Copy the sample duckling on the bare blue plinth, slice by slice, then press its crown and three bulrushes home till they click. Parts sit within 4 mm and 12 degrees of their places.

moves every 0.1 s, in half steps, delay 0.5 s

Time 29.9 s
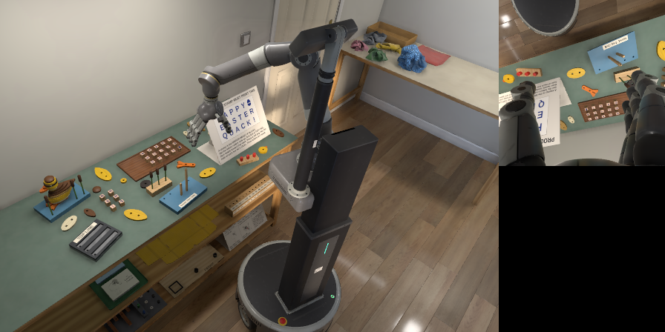C542 R482761593500600500412500452152t500408676i530590678m500590678r470590678e567646572

hold
Ri500503499r500503499
Ri500513494r500513494
Ri500520490r500520490
Ri500528483r500528483
Ri500522485r500522485
Ri500512491r500512491
Ri500506495r500506495
Ri500503497r500503497
Rt500501500m500499500
R497510506500504500500t500509500i500502498m500491500r500502498
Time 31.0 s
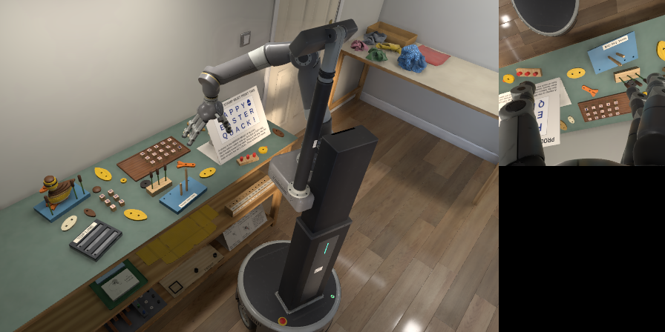C542 R482761593500600500412500452152t500407676i530615665m500590678r470615665e567646572

R493528513500508500500t500512500m500488500
R491548521500512500500t500511500m500489500
R487562529500516500500t500509499m500490499
R484570534500520500500t500507499m500489499
R484576537501522501500t500507500m500489500
R484580537501524501500t500507500m500488500
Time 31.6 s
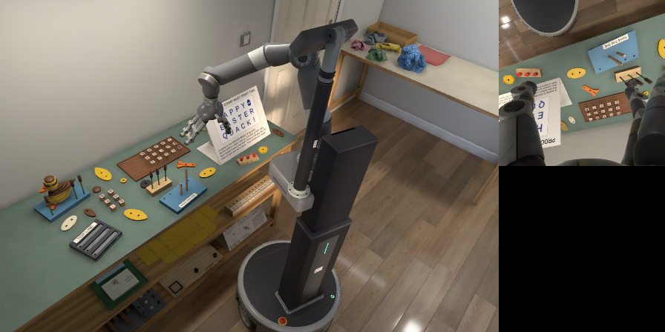C542 R481763593500600500411500454149t500412677i530621660m500584679r470621660e566646572

R484582537500524503500t500507500m500488500
R483582539500522503500t500508500m500488500
R483580539501522501500t500508500m500488500
R484576537501522501500t500509499m500488498
R485570533500520503500t500509499m500488493
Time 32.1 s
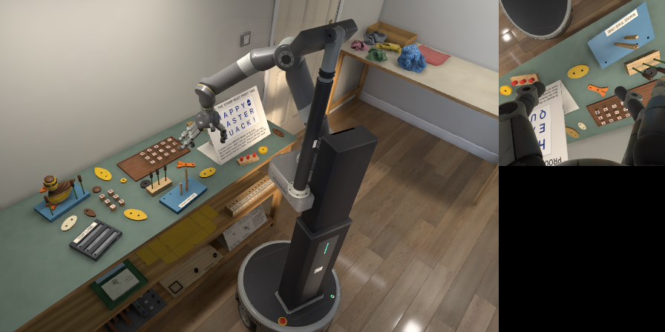C542 R477781602501600500404501471118t500425676i530622660m500567678r470622660e554652578

R487558529500516503500t500509500m500488488
R489546523501512501500t500510500m500487484
R493534516501510501500t500510500m500489489
R496524510501508501500t500510498m500490494
R497512506t500512491m500498498
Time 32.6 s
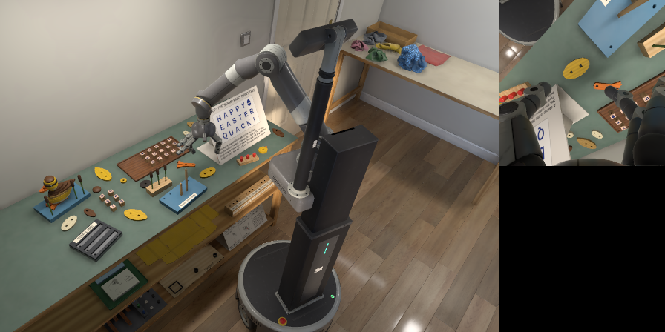C542 R473804612501600500400501492088t500436676i530622660m500548677r470622660e539664586

R499504501t500512487m500496500
Rt500512484m500497500
Rt500511489m500497500
Rt500509494
Rt500507499
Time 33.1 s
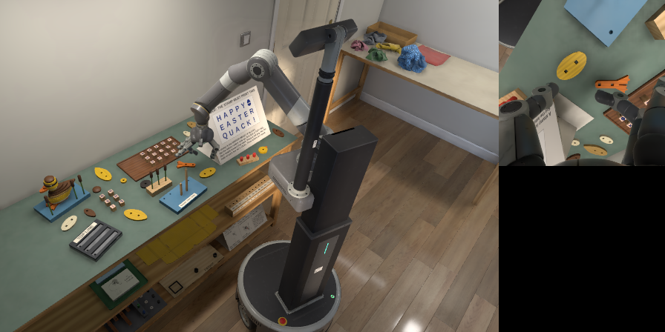C542 R470814617501600500400500503057t500450675i530622660m500530660r470622660e531671590

Rr500497503
Rt500502501r500488509
Rr500487510
Rr500490507
Rr500498502
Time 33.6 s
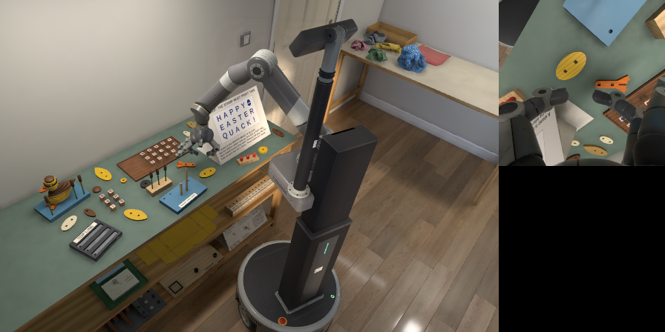C542 R470814617500600500400500503035t500468657i530622660m500527660r470622660e531672590

hold
Rr500501500
Rr500495503
hold
Rr500499500
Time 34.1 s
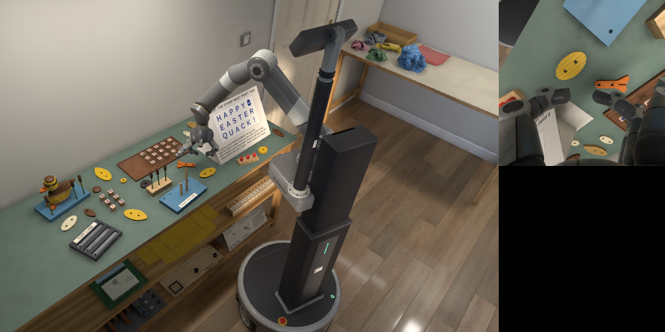C542 R470814617500600500400500503033t500471658i530622660m500527660r470606672e531672590

Rr500506496
Rr500506497
Rr500506497
R501508501r500505497
R502524504r500500499
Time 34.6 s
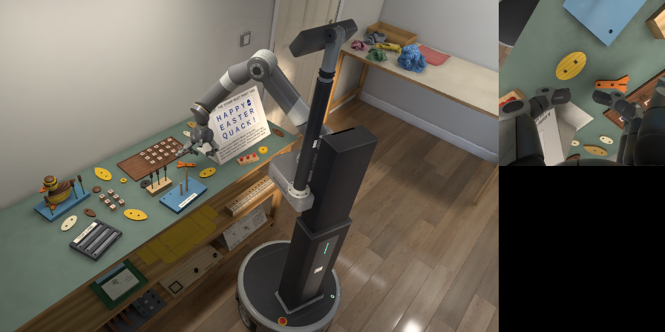C542 R470814617500600500400500503033t500471658i530622659m500527660r470600675e531672590

R500544506r500501499
R500558506499500501500r500498501
R503562506r500493503
R503560506
R502550504r500494503
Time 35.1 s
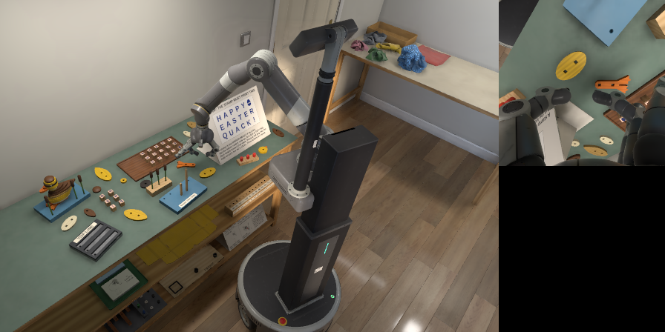C542 R470815617500600501400500503033t500471658i530622659m500527660r470605672e531672590

R501536501500500500500r500493503
R501530501r500493503
R501530501r500495502e486520500
R501526501r500498501
Rr500495502
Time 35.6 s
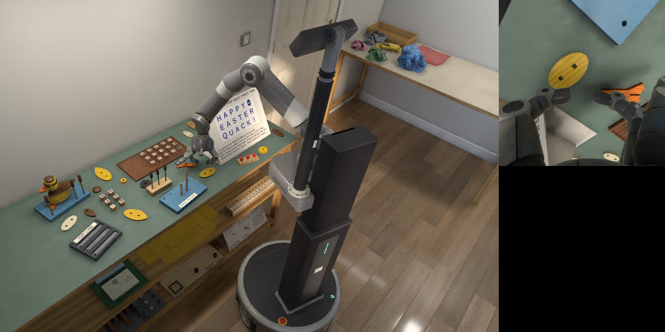C542 R470831619500600500400500503033t500471658i530622659m500527660r470597675e525681595

Rr500493502
Rr500492503
Rr500489504
R509512508r500487505
R518512525r500488505
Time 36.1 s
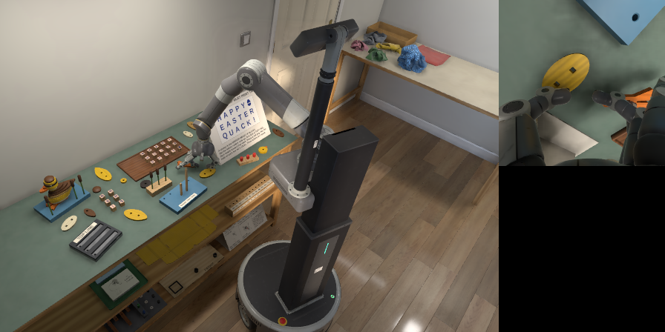C542 R470837619497600501400497503033t500471658i530622659m500527660r470594677e521686596

R525514540r500489505
R529514545r500490505
R519508532r500496502
R510502515r500497501
R504492504
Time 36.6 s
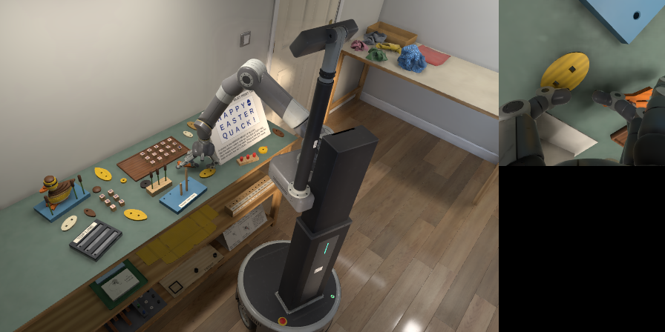C542 R471838620496600501400496502033t500471658i530622659m500527660r470593677e522686597

R503478503r500499500
R501468501r500500499
R501462499r500502499
R501470499
R500486500
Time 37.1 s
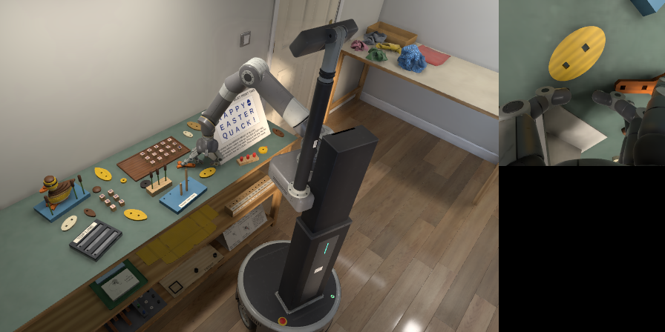C542 R475838628498600500400498502033t500471658i530622659m500527660r470590678e524687602

Rr500501500
hold
hold
R501476496500494500500i500503497r500526485
R503452494499486501500
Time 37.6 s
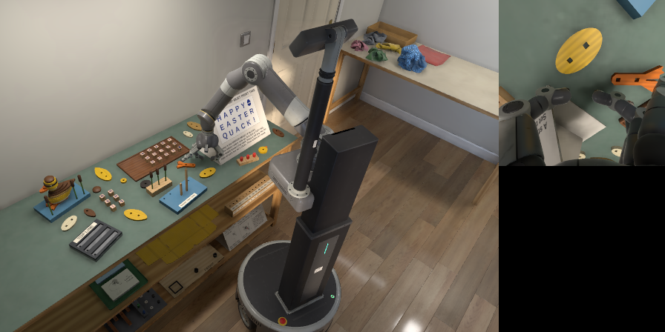C542 R476831628500600500400500503033t500471658i530622659m500527660r470590678e527682600

R504432493500472503500
R503422494501458501500i500504496r500514490
R497418494500448500500i500504496r500510492
R494420497497442500500
R493422502497440500500r500502498
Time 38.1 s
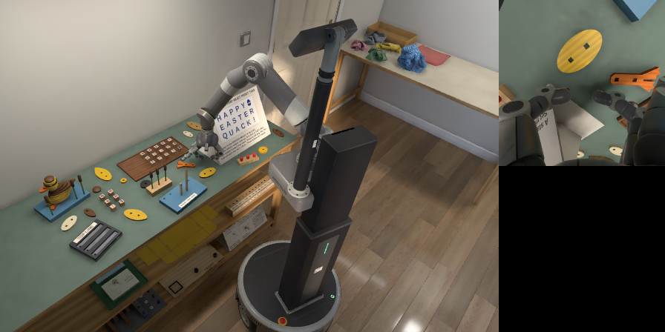C542 R475827628500600500400500499033t500471658i530622659m500527660r470603672e528681600

R487422505500440500500r500504496
R483424506500440500500
R480428506499440499500
R476436511497440500500r500503497
R473446513499440501500
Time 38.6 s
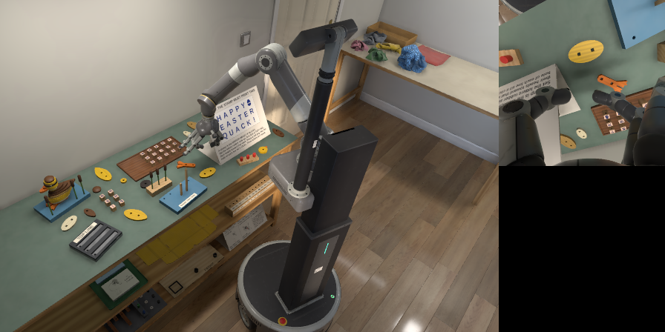C542 R475806626498600499411498455033t500471658i530622659m500527660r470621660e540668599

R469466515500440500500e492512512
R462488517499442499500
R454516520500444500500r500503497
R454544525500450500500
R465574519500468500500
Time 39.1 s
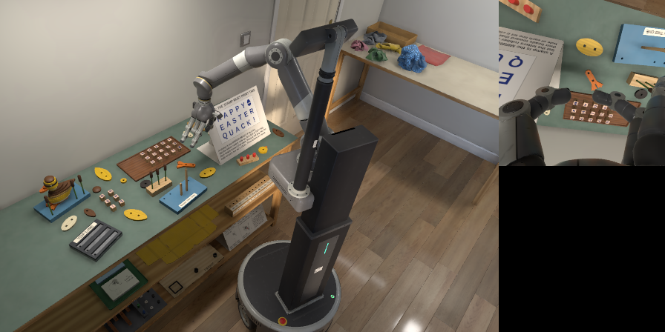C542 R470786628498600497450497413033t500471658i530622659m500527660r470621660e548663601

R476596511501486501500r500503497
R483606506
R487606505r500503497
R492598506r500503497
R493588504r500506494
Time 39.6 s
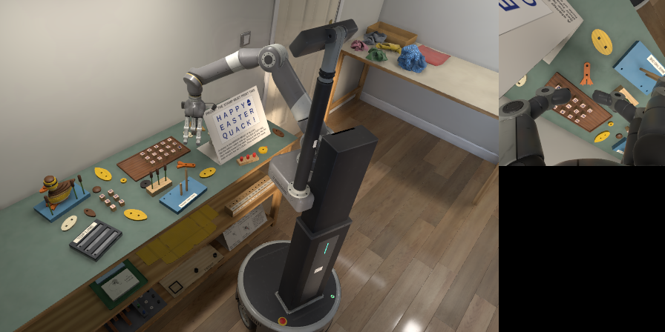C542 R459790634500600496500496400033t500471658i530622659m500527660r470620661e542671607

R493572502
R494558503
R497540503
R499524501
R500510500
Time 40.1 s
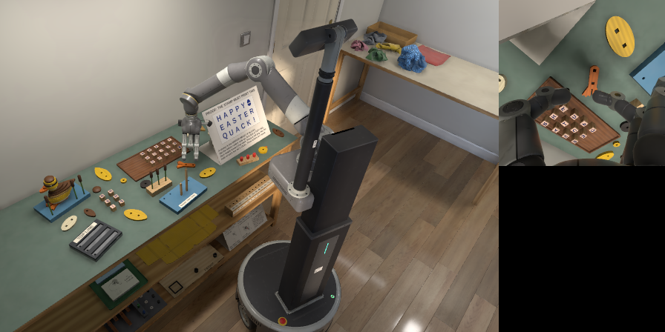C542 R455817636501600497503497400033t500471658i530622659m500527660r470617663e532688614

hold
hold
hold
R503480500
R504456498
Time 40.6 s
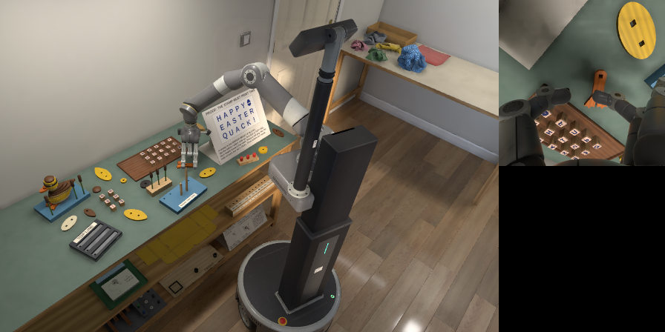C542 R454829636500600497503497400033t500471658i530622659m500527660r470619662e527697616

R506434497
R507422496
R508412494
R510406493
R511404494
R514406494
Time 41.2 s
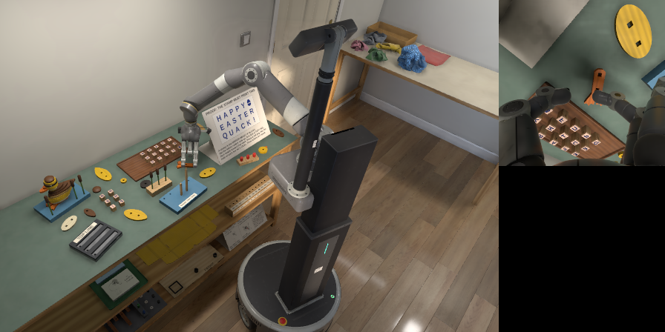C542 R454825636500600497503497400033t500471658i530622659m500527660r470619662e529694616

R525412485501500499500
R540426475
R559466465503500497500
R568512460
R560550463
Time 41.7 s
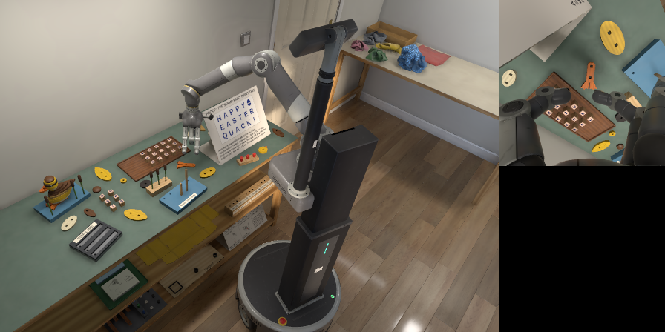C542 R457801635499600498503498400033t500471658i530622659m500527660r470619662e537679611

R549572472500500500500
R536578479e484510502
R525574485
R517562488
R513548493
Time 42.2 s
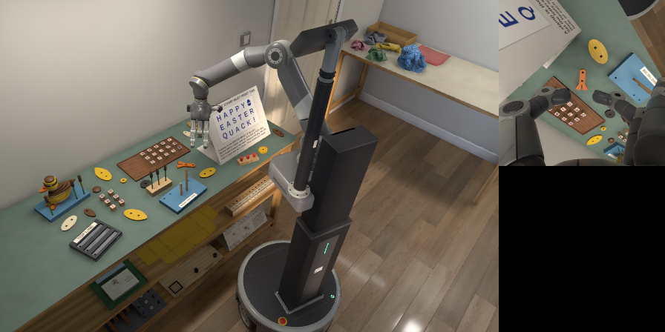C542 R469788627500600500503500400033t500471658i530622659m500527660r470619662e549665604

R510534496
R506522497
R501510499
hold
hold
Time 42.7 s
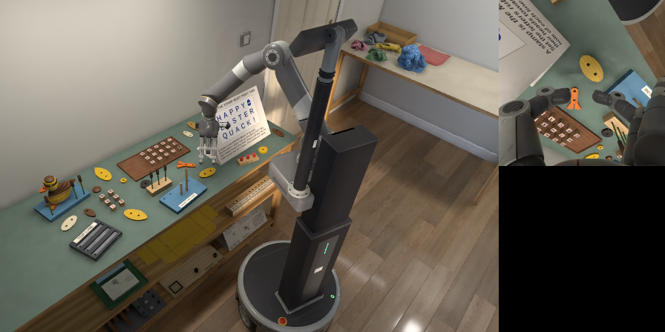C542 R478807622500600500503500400033t500471658i530622659m500527660r470619662e545667605

B499500500
B490500500
B475500500
B461500500
B454500501
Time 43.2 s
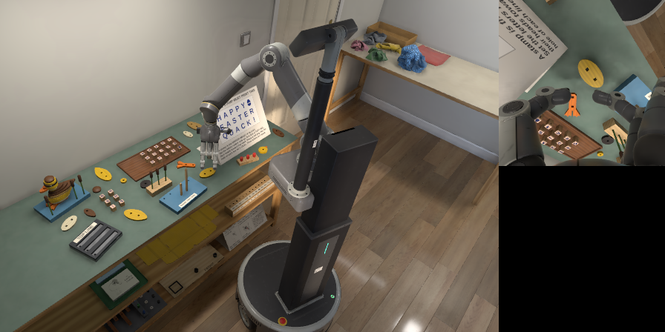C542 R480813621500600500503500400033t500471658i530622659m500527660r470619662e543670606

B455500501
B464500501
B479500500
B493500502
B500500507
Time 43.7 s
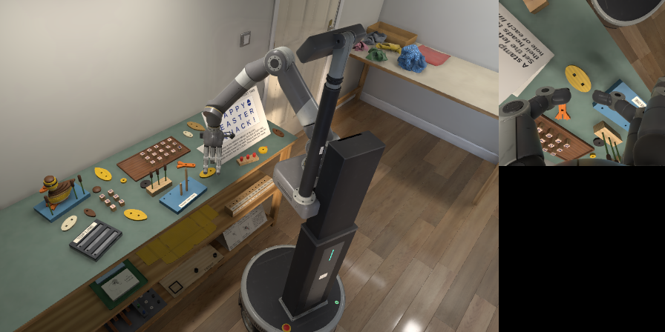C542 R486813610500600499503499400033t500471658i530622659m500527660r470619662e548670598

B501500516
B500500525
B500500533
R499500499 B500500541
B500500548
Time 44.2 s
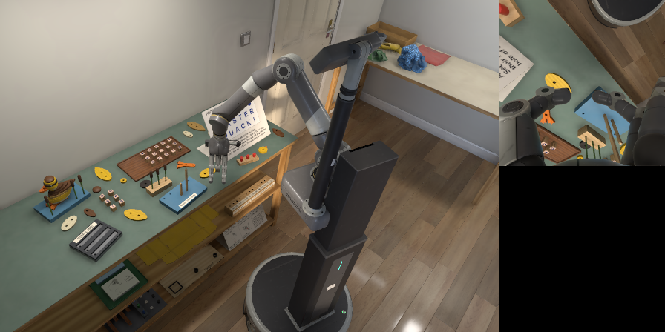C542 R491813598500600500504500400033t500471658i530622659m500527660r470619662e555669583

R500500497 B500500555
B500500561
B500500566
B501500570
B500500574
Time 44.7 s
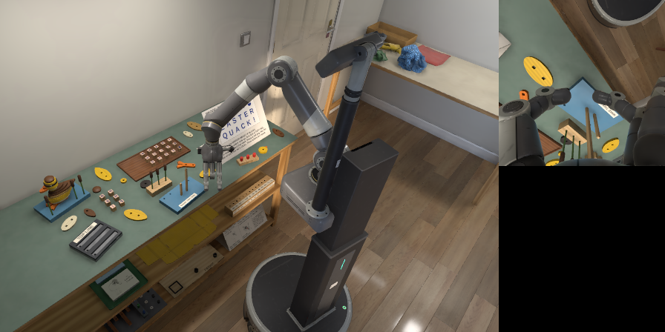C542 R483813582500600499515500401033t500471658i530622659m500527660r470619662e550670577

B500500578
R501498499 B500500580
B500500582
R500500500 B500500582
B500500581
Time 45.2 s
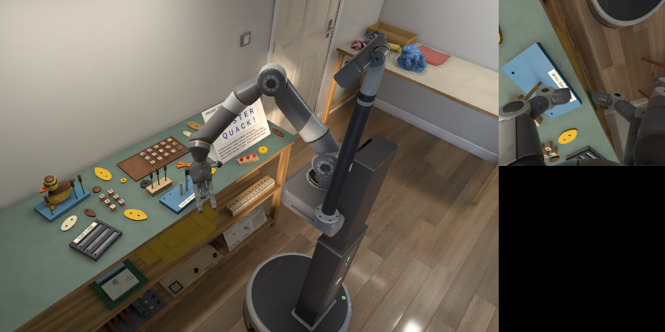C542 R473813548500600500539500408033t500471658i530622659m500527660r470619662e539670560

B500500579
B500500577
B500500574
B500500570
B500500566
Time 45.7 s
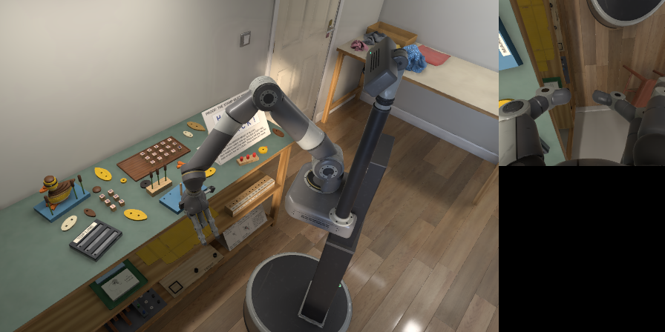C542 R473813504500600500565500424033t500471658i530622659m500527660r470619662e532670535

B500500560
B500500554
R500500503 B500500547
B500500539
B500500532
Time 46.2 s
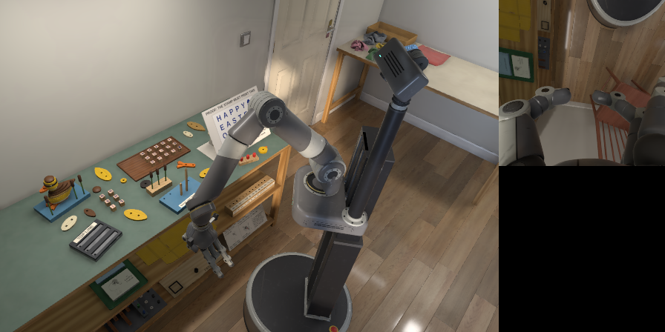C542 R485813465500600500584500446033t500471658i530622659m500527660r470619662e533670511

R499500501 B500500524
B500500515
R497500503 B500500507
B504500501
B513500500
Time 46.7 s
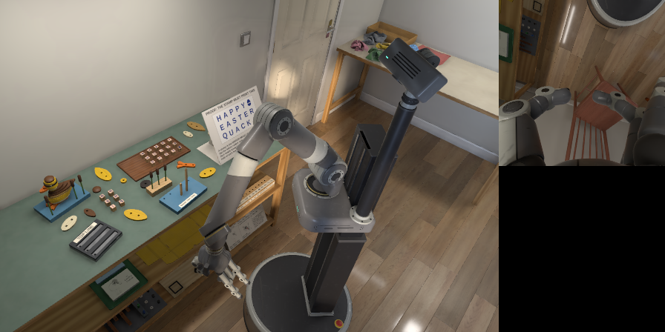C542 R499813442500600500593500462033t500471658i530622659m500527660r470619662e538670496

B524500500
B535500500
B545500500
B552500501
B558500501
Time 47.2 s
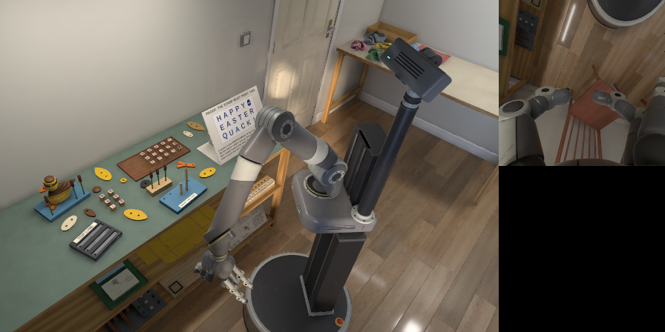C542 R501813438500600500594500466033t500471658i530622659m500527660r470619662e538670492

R500500500 B562500501
B565500501
B566500501
B564500501
B561500501
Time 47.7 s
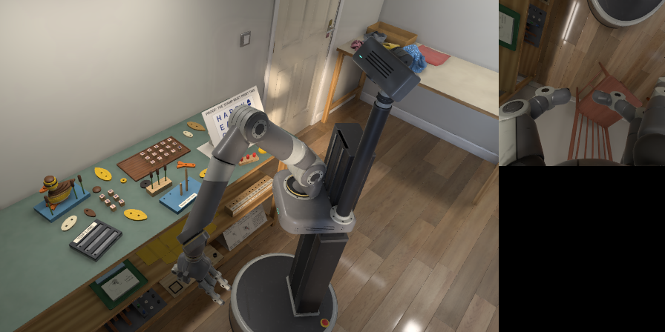C542 R478813435500600500594500466033t500471658i530622659m500527660r470619662e518670489

B556500501
B549500501
B540500501
B531500501
B520500500
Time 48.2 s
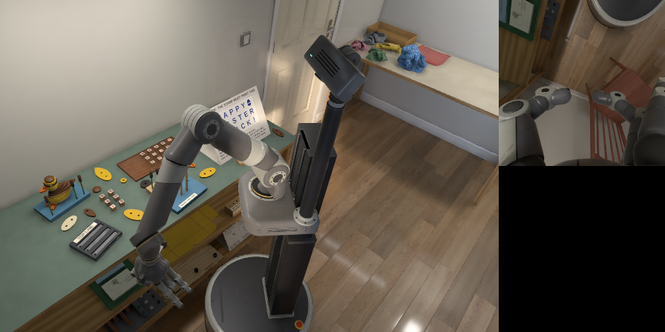C542 R443813430500600500594500466033t500471658i530622659m500527660r470619662e483670485

B509500500
B502500494
B500500483
B500500468
B500500455
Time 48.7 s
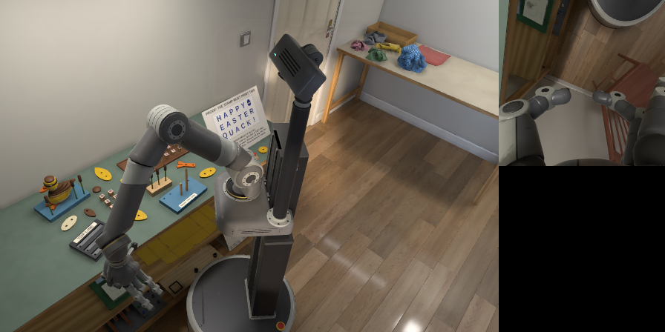C542 R421813427500600500594499467033t500471658i530622659m500527660r470619662e459670481

R497500503 B499500445
R500498503500502500500 B499500437
R500498503 B500500431
B500500427
B500500427
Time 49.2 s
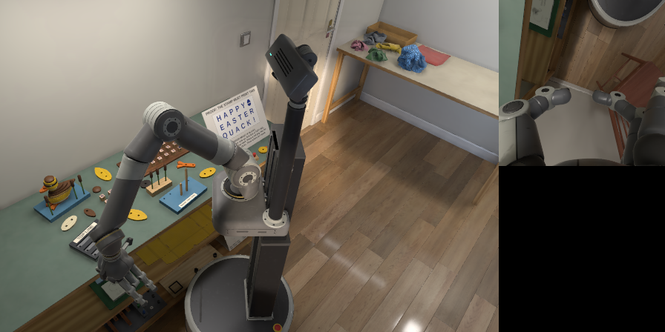C542 R414813434500600500592500460033t500471658i530622659m500527660r470619662e455670485

B500500430
B500500436
B500500444
B500500455
R501500499 B500500468
